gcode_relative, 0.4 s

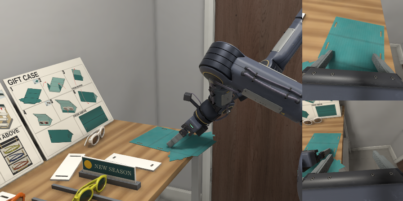R 510 -189 117, 82 2 -58, 3 -100 0, 110. L 600 -3 17, 71 1 -70, 2 -100 0, 110. Base. Camera 66 1180 554, 45 -84 -29, -88 -47 -3

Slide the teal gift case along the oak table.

T2 G91 G1 X-46.7 Y4.4 Z9.0 A-0.4 B0.2 C2.7 S110.0
